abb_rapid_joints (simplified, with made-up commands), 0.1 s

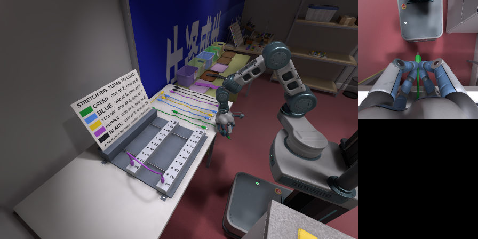R joints 65 -77 35 112 -7 48 -24, 416 -56 792, -27 2 -96, 73 65 -19, 7, tips 0 -13 157, 13 0 158, 0 14 160, -15 0 160. Torso joints 558. Base. Camera 384 711 1515, 31 -69 -66, -91 -42 1
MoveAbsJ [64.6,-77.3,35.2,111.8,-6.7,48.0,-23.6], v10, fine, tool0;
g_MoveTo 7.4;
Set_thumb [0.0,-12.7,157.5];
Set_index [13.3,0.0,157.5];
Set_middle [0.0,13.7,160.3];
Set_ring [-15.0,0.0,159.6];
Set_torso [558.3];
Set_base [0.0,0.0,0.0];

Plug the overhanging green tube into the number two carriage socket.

g_MoveTo 0.0;
Set_thumb [0.0,-5.7,153.5];
Set_index [2.3,0.0,151.5];
Set_middle [0.0,-3.3,151.3];
Set_ring [1.0,0.0,151.6];
